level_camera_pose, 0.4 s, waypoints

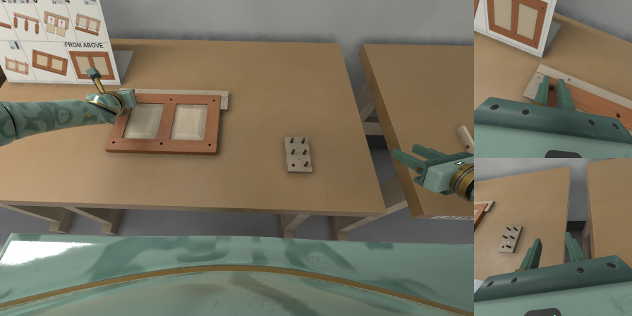R 406 463 261, -20 58 79, 97 1 24, 46. L -376 566 542, -15 57 81, 98 1 18, 17. Base. Camera 1469, 0 88 47, 100 0 0
R601616315480558579597501524046 L406642386485557581598501518017 B500500500

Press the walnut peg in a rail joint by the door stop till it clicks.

R602616315 L406640385485557581598501517017
